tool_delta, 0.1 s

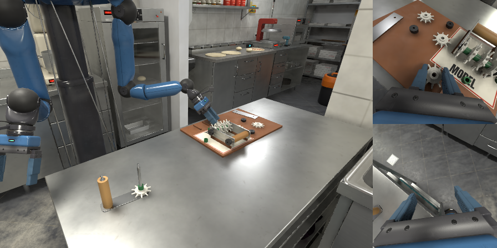R -480 412 471, -5 85 -53, -100 0 9, 94. L 149 474 993, 65 71 -27, -38 0 -93, 37. Base. Camera 509, 0 45 89, 100 -1 0

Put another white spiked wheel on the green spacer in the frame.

R500500500 L506500494500500500494 B500500500
